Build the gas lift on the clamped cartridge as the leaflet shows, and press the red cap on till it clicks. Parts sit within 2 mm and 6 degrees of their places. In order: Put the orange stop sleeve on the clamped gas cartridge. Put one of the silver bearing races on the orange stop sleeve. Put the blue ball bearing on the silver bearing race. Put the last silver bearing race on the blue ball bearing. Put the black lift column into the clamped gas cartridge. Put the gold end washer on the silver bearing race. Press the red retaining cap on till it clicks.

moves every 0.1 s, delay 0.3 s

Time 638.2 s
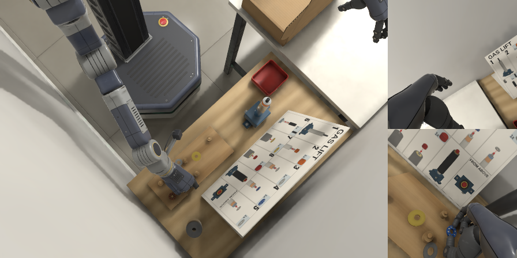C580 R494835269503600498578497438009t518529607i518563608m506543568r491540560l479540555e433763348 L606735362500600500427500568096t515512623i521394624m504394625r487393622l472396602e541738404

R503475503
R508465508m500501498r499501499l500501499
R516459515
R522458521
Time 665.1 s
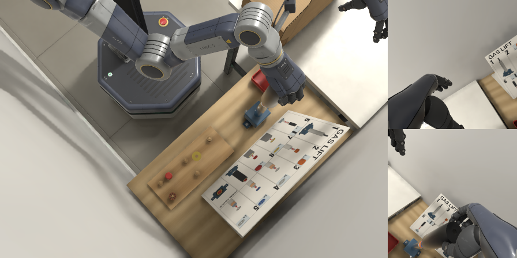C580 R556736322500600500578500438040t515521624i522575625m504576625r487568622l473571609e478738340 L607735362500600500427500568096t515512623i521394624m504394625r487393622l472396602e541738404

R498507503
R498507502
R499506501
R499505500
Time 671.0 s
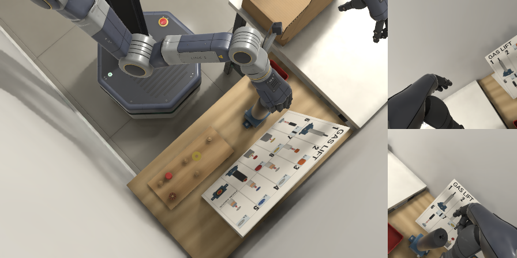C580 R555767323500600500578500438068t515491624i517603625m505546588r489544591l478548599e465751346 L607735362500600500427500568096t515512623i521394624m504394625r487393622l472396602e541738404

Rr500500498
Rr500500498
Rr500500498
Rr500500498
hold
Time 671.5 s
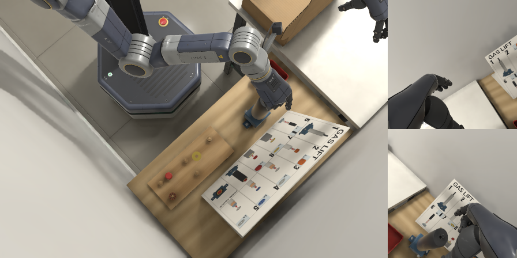C580 R555767323500600500578500438072t515488623i515606624m506544575r490539569l479539560e464751346 L607735362500600500427500568096t515512623i521394624m504394625r487393622l472396602e541738404

R498500500t500508502i500492502r500501498
R495502498t500516501i500483500r500501499
R491506495t500516499i500483498
R483513489t500512495i500488492
R475521484t500510489i501488484
R470526480t500511485i501489486
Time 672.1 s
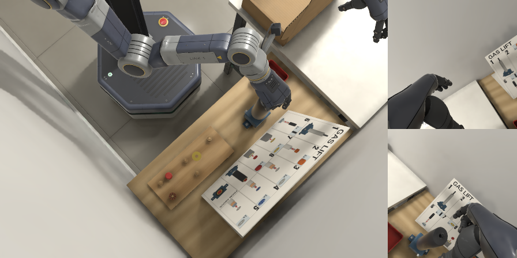C580 R555768323500600500578500438060t515495624i515597625m506544575r490540566l479539560e464751346 L607735362500600500427500568096t515512623i521394624m504394625r487393622l472396602e541738404

R467530477t501511487i501490491
R466531476t500503497i500500499l500500499
R466531477500500499500t500508496i501493497m500500498r500500498l500500498
R466532478t500502498i500498499m500500499r500500499l501500500
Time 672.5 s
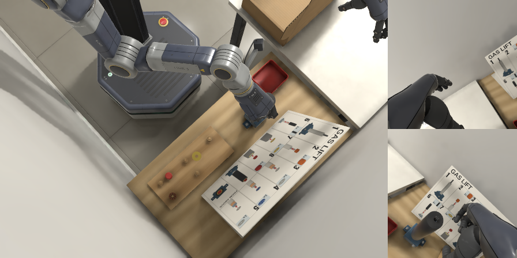C580 R544778315500600500579500438031t516514611i516577609m506544575r490540566l479539560e454757347 L607735362500600500427500568096t515512623i521394624m504394625r487393622l472396602e541738404

R466533478499500499500t500501497r500500501
R468533478t500500499i500499500m500500501r500500501l500500501
R468533478t501507498i501493498m500500498r500500498l500500498
R468534479t501500500i500499500m500500501r500500499l500500499
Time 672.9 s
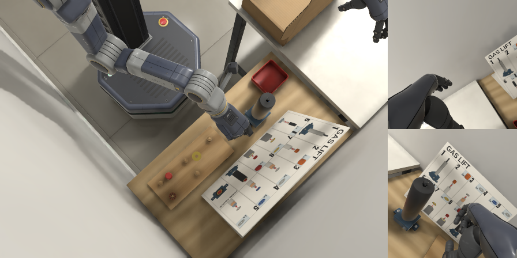C580 R529792305501600500579499438022t516520606i517572607m506544573r490540565l479539559e441762352 L607735362500600500427500568096t515512623i521394624m504394625r487393622l472396602e541738404

R469535480499500499500t500500501i499503501r500500501l500500501
R470536480l500500501
R472537481r500500501
R477535485i500501500
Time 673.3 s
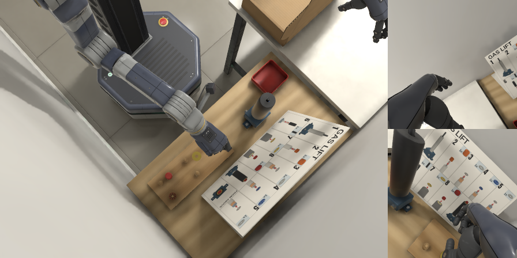C580 R516807295501600499579498438018t517522606i517569606m506543573r490540565l479539558e432764357 L606735362500600500427500568096t515512623i521394624m504394625r487393622l472396602e541738404

R483530489
R489522494
R495514498
R498507500
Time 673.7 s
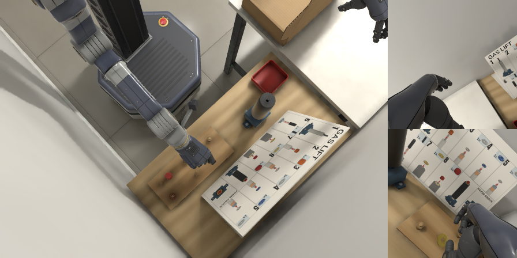C580 R505823288502600499579498438022t516521607i517573607m506543575r490540566l478539559e429765360 L606735362500600500427500568096t515512623i521394624m504394625r487393622l472396602e541738404

hold
hold
hold
hold
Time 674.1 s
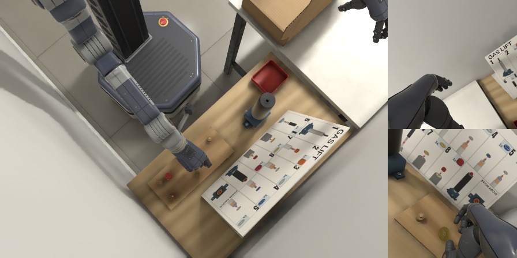C580 R503829287502600498579498438022t516521607i517573607m506543575r490540566l478539559e429765359 L606735362500600500427500568096t515512623i521394624m504394625r487393622l472396602e541738404

hold
R501499501
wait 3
R500507500500499499500
R501515500
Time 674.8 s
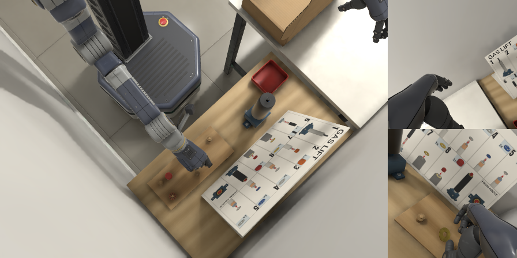C580 R503828287502600498579497438022t516521607i517573607m506543575r490540566l478539559e430765359 L606735362500600500427500568096t515512623i521394624m504394625r487393622l472396602e541738404

R500515500
R500511500
R499508501
R499504501499500500500
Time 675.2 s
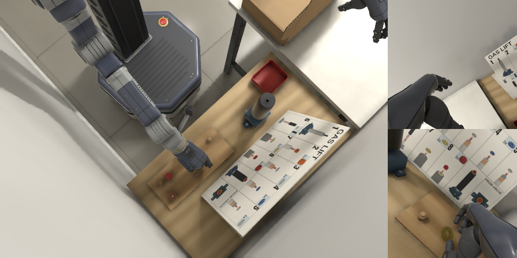C580 R504833287503600499579497439022t516521607i517573607m506543575r490540566l478539559e430765358 L606735362500600500427500568096t515512623i521394624m504394625r487393622l472396602e541738404

hold
R499501501
hold
Rt501499500
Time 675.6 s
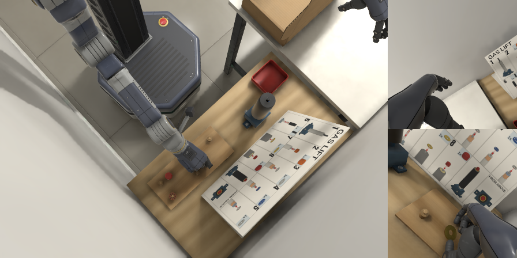C580 R504835287503600498579497439022t516521607i517573607m506543575r490540566l478539559e431764358 L606735362500600500427500568096t515512623i521394624m504394625r487393622l472396602e541738404

Rt501504500i500496500
Rt501505500i500495500
hold
Ri501495500
Ri500495500
hold
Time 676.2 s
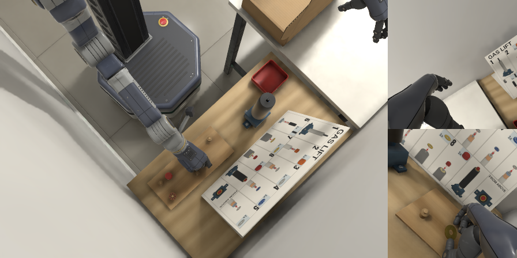C580 R504835287503600498579497439017t517524606i517569608m506543574r490540566l478539559e431764358 L606735362500600500427500568096t515512623i521394624m504394625r487393622l472396602e541738404

Rt500499500i500499499
Rt500502499i501497498m500500498r500500498l500500499
Rt500504499i501495498m500500497r500500497l501500497
Rm500500497r500500497
Rt501505499i501493498m500500497r500500497l501501497
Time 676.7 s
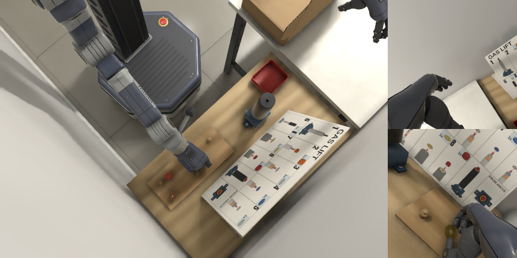C580 R504835287503600498579497439015t517525606i517566608m506543574r490540566l478539559e431764358 L606735362500600500427500568096t515512623i521394624m504394625r487393622l472396602e541738404

Rm500500497r500500497l501501497
Rm500500497r500500497
R500500500m500500497r500500497l500500498
R500495501
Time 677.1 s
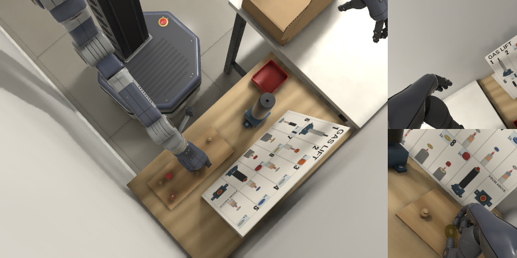C580 R504835287503600498579497439014t517526606i517567608m506544572r490540563l479539557e431764358 L606735362500600500427500568096t515512623i521394624m504394625r487393622l472396602e541738404

R500488501t500505498m500500497r500501497l500500498
R503476503
R507465506m500500497l500501498
R513457510
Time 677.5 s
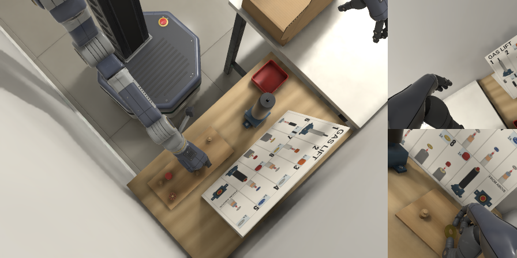C580 R504835287503600498579497439014t518526607i517566608m506544567r490540559l479540554e430764358 L606735362500600500427500568096t515512623i521394624m504394625r487393622l472396602e541738404

R518453513m500501498r499501499
R522453516
R524454517
R526456519m500501499r500502499l500501499
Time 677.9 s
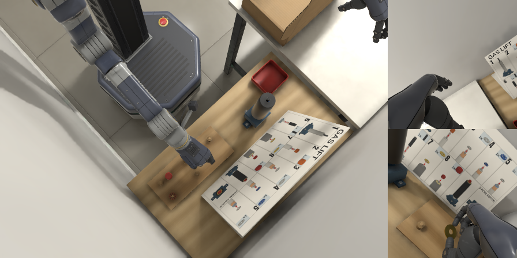C580 R507821289503600498579496439014t518526607i517566608m506544564r490541557l478541552e429765360 L606735362500600500427500568096t515512623i521394624m504394625r487393622l472396602e541738404

R528457520
R530459521
R532462523
R533464524
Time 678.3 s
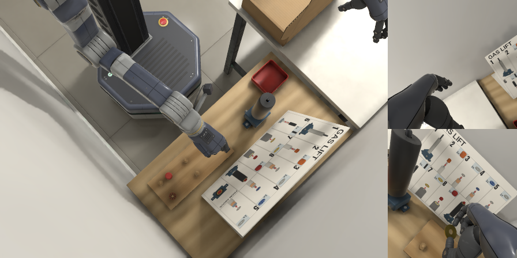C580 R516803295503600498579496439014t518526607i517566608m506545563r490541557l478541551e432764357 L607735362500600500427500568096t515512623i521394624m504394625r487393622l472396602e541738404

R535466525
R537471527
R538476528
R535482526
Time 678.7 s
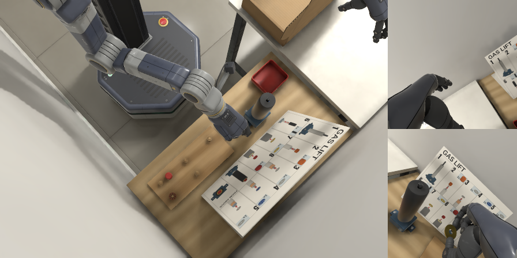C580 R532784306503600498579496439015t518526607i517567608m506545562r490543556l478542550e442762351 L607735362500600500427500568096t515512623i521394624m504394625r487393622l472396602e541738404

R531488522
R522494516
R513498510
hold
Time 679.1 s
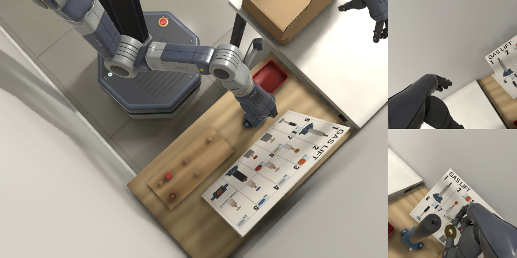C580 R548774317502600498579497439015t518526607i517567608m506545562r490543556l478542550e456756347 L607735362500600500427500568096t515512623i521394624m504394625r487393622l472396602e541738404

R500499501500500499500
hold
hold
hold
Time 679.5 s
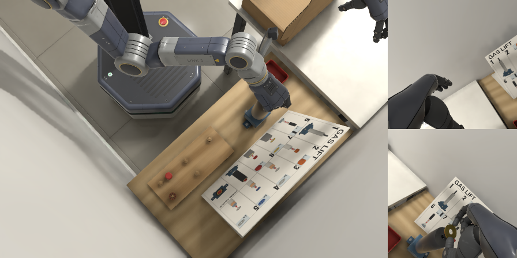C580 R555773322502600498579497439015t518526607i517567608m506545562r490543556l478542550e461753347 L607735362500600500427500568096t515512623i521394624m504394625r487393622l472396602e541738404

hold
R498500500
hold
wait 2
R498505500
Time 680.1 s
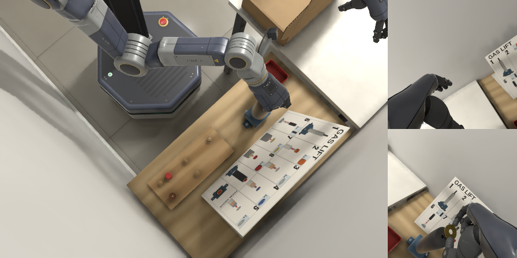C580 R555773322503600498579496439015t518526607i517567608m506545562r490543556l478542550e461754347 L607735362500600500427500568096t515512623i521394624m504394625r487393622l472396602e541738404

R497510501
R497511501t498505498
R498509501
R499508500
R499505500
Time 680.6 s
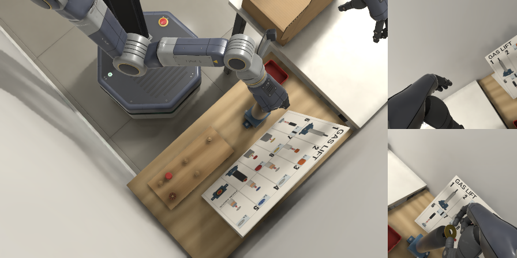C580 R555774322503600498579496439015t518526607i517567608m506545562r490543556l478542550e460754348 L607735362500600500427500568096t515512623i521394624m504394625r487393622l472396602e541738404

R499504500
R499504500
R499504500
R499504500
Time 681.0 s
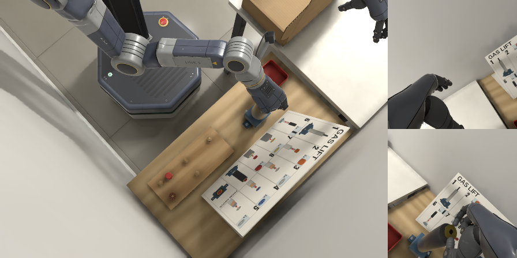C580 R555779322503600498579496439015t516526607i517567608m506545562r490543556l478542550e459755348 L607735362500600500427500568096t515512623i521394624m504394625r487393622l472396602e541738404

R498503500
R498502500
hold
hold
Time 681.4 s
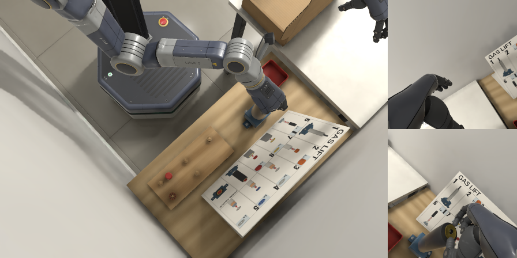C580 R555781322503600498579496439015t516526607i517567608m506545562r490543556l478542550e458755349 L607735362500600500427500568096t515512623i521394624m504394625r487393622l472396602e541738404

hold
Rt500502499i500497499
R499499500t500499500i500499500
R499498500t500498500i500502500
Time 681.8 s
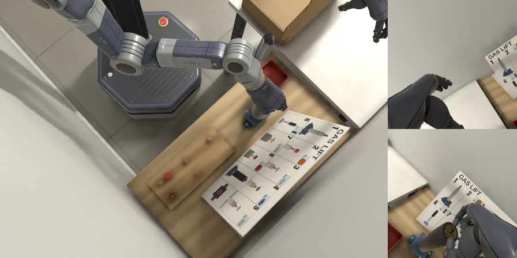C580 R555781322503600498579496439015t516526607i517567608m506545562r490543556l478542550e458756349 L607735362500600500427500568096t515512623i521394624m504394625r487393622l472396602e541738404

R498496500t500497500i500503500
R497490500t500497500i500505500m500499502r500499501l500499501
R494486497m500499505r500499502l501497503
R484491489i500502499m500499506r500498506l500499504
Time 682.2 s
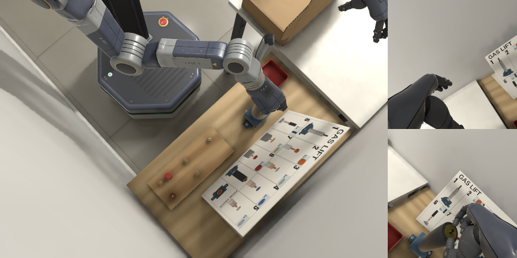C580 R555781322503600498579496439015t516525607i517566608m506545562r490543556l478542550e458756349 L607735362500600500427500568096t515512623i521394624m504394625r487393622l472396602e541738404

R471501481m500500506r500499504l500499503
R462510475t501501499m500500506r500499507l501500506
R457515471m500499505
R456520470m500499504r500499504
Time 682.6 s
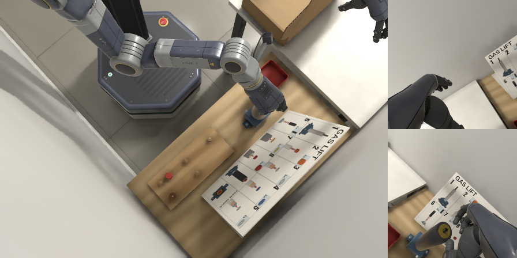C580 R552777320503600498579496439020t516522607i517571608m506544567r490542558l478540553e457756348 L607735362500600500427500568096t515512623i521394624m504394625r487393622l472396602e541738404

R457522471
R458523472
R458524472
R459525472
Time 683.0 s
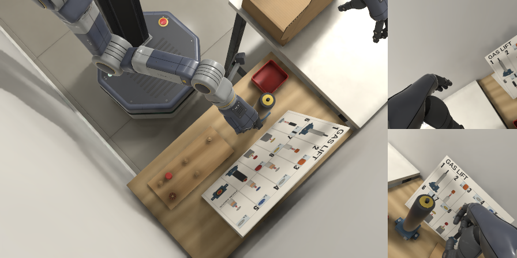C580 R534784308503600498579496439019t517523606i517571608m506543573r490540565l479539559e443761351 L606735362500600500427500568096t515512623i521394624m504394625r487393622l472396602e541738404

R459526472
R459527472
R460528473
R461529474500501501500
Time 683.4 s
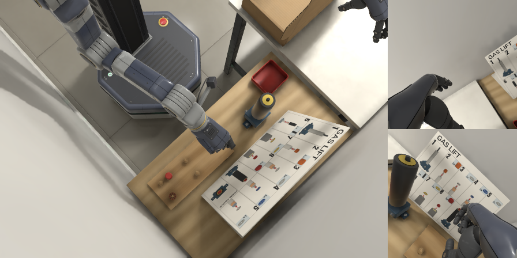C580 R516794295503600498579496439019t517523606i517571608m506543574r490540566l479540559e433764357 L606735362500600500427500568096t515512623i521394624m504394625r487393622l472396602e541738404

R461530474
R462532474
R464533476
R469532480
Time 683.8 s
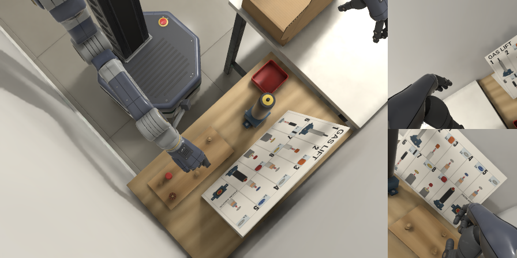C580 R499807283503600498579497438019t517523606i517571608m506543574r490540566l479540559e429765360 L606735362500600500427500568096t515512623i521394624m504394625r487393622l472396602e541738404

R476529484
R485522490
R493515496
hold
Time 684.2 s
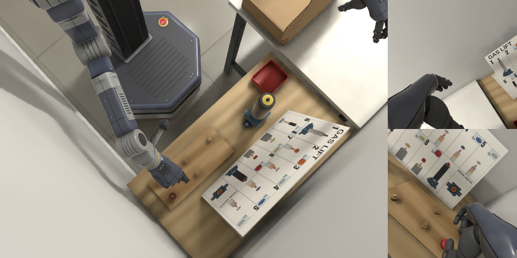C580 R484821273502600499579497438019t517523606i517571608m506543574r490540566l479540559e429765358 L606735362500600500427500568096t515512623i521394624m504394625r487393622l472396602e541738404

R499501501
hold
hold
hold
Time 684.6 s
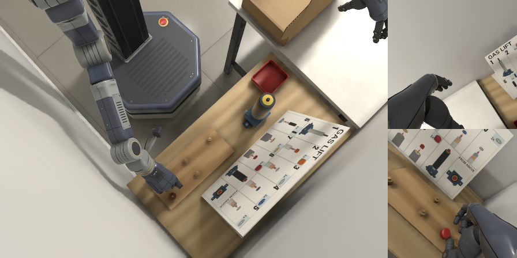C580 R480828270502600498579497438019t517523606i517571608m506543574r490540566l479540559e430764356 L606735362500600500427500568096t515512623i521394624m504394625r487393622l472396602e541738404

hold
R500499501
R501499501
hold
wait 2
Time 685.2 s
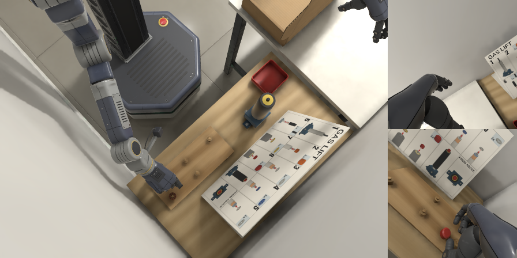C580 R480829270502600498578497438019t517523606i517571608m506543574r490540566l479540559e430764356 L606735362500600500427500568096t515512623i521394624m504394625r487393622l472396602e541738404

R500507501
R501513501500500499500
R501514501
R500510501
R499506501
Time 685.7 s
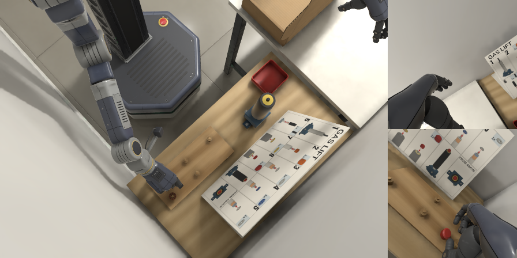C580 R480829270502600498578497438019t517523606i517571608m506543574r490540566l479540559e430764356 L606735362500600500427500568096t515512623i521394624m504394625r487393622l472396602e541738404

R499503500
hold
hold
hold
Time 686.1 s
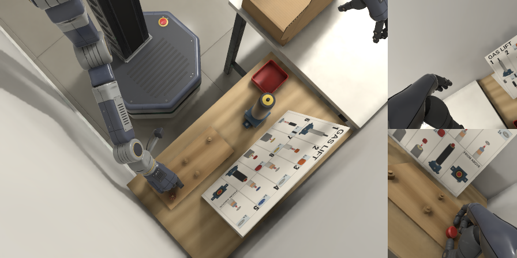C580 R481835270503600498579497438019t517523606i517571608m506543574r490540566l479540559e431764355 L606735362500600500427500568096t515512623i521394624m504394625r487393622l472396602e541738404

Rt500504500i500495500
hold
Rt500504500i500495500
Ri500495500
Ri501495500
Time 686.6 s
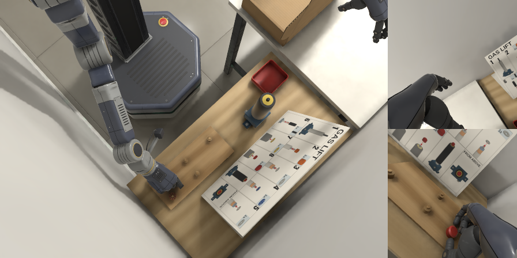C580 R481835270503600498578497438018t517524606i517570608m506543574r490540566l479540559e431764354 L606735362500600500427500568096t515512623i521394624m504394625r487393622l472396602e541738404

Rt501502500i501495500
Rt500499500i500499500
Rt501506498i501494497m500500499r500500499
Rt501513495i502488493m500500497r500500497l500500497
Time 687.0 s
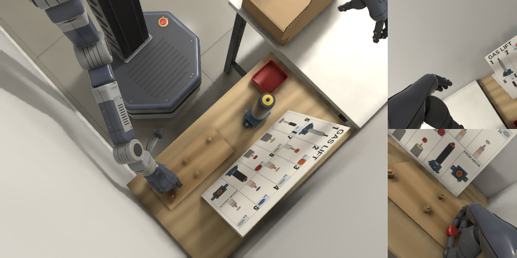C580 R481835270503600498578497438011t517527606i518564608m506543574r490540566l479540559e431764354 L606735362500600500427500568096t515512623i521394624m504394625r487393622l472396602e541738404

Rt502518492i503484490
Rm500500497r500500497
Rt502519491i504482490m500500497r500500497l501500498
Ri503482490m500500497l501501498
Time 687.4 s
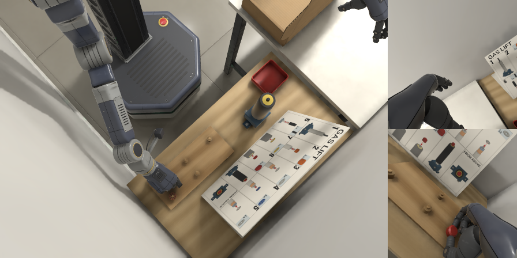C580 R481835270503600498578497438009t517529606i518562607m506543572r490540564l479540557e431764354 L606735362500600500427500568096t515512623i521394624m504394625r487393622l472396602e541738404

Rm500500497r500500497l501501498
Rm500500497r500501497l500500498
R500497501
R500492501m500500497r500501498l500500498
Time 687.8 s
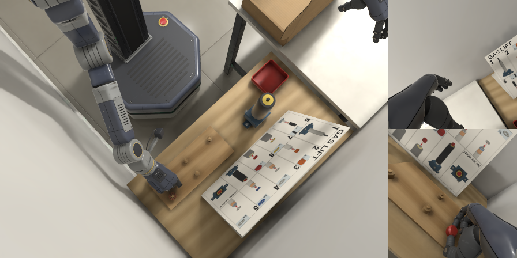C580 R481835270503600498578497438008t518530606i518563608m506543569r490540561l479540555e431764354 L606735362500600500427500568096t515512623i521394624m504394625r487393622l472396602e541738404

R502482502
R505472505
R512464510m500501498r499501499l500501499
R521460516
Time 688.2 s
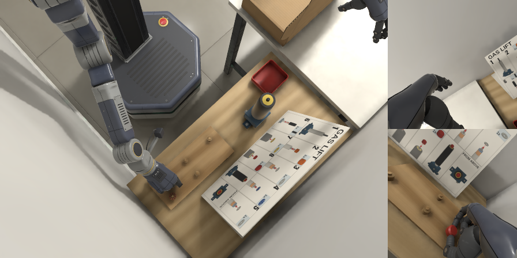C580 R481833270503600498578497438008t518530607i518563608m506543565r490541558l479540552e430764355 L606735362500600500427500568096t515512623i521394624m504394625r487393622l472396602e541738404

R528461521
R532464523m500501499r500501499l500501499
R534466524
R534467525
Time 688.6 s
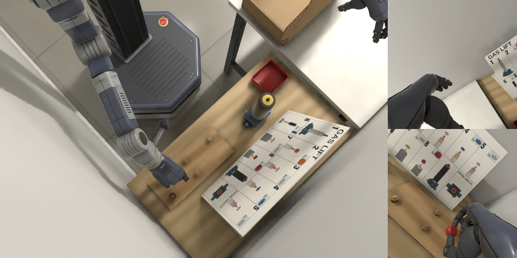C580 R486819274503600498578496438008t518530607i518563608m506544563r490542557l478541551e429765359 L606735362500600500427500568096t515512623i521394624m504394625r487393622l472396602e541738404

R535469526
R536470526
R537471526
R537472527
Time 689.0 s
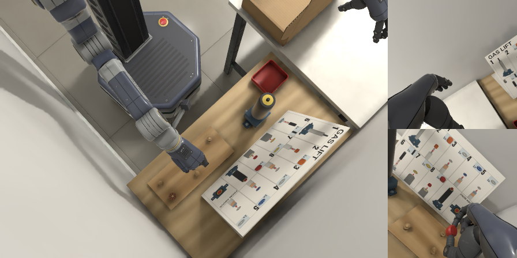C580 R501804284503600498578496438009t518530607i518563608m506545562r490542556l478542551e430765360 L606735362500600500427500568096t515512623i521394624m504394625r487393622l472396602e541738404

R538473527
R538474527
R538475528
R538475528500499500500
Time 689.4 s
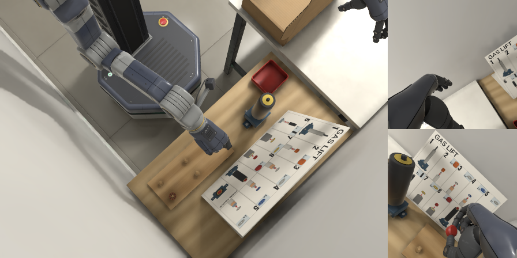C580 R517792296503600498578497438009t518530607i518563608m506545562r490542556l478542551e434764356 L606735362500600500427500568096t515512623i521394624m504394625r487393622l472396602e541738404

R539476528
R539478528
R537481527
R532485524
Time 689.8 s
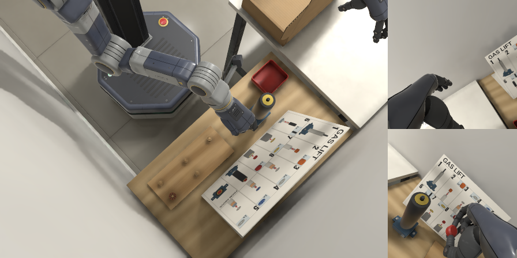C580 R536779309503600498579497439009t518530607i518563608m506545562r490542556l478542551e445761350 L607735362500600500427500568096t515512623i521394624m504394625r487393622l472396602e541738404

R524490519
R515496512
R507500506
R502500503
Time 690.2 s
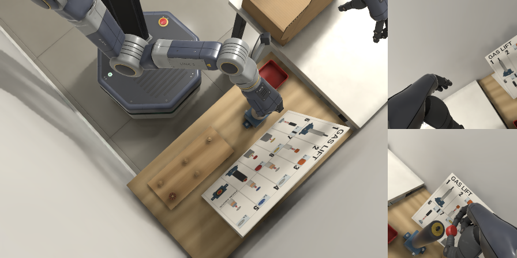C580 R552772320502600498579497439009t518530607i518563608m506545562r490542556l478542551e458755348 L607735362500600500427500568096t515512623i521394624m504394625r487393622l472396602e541738404

hold
hold
hold
hold
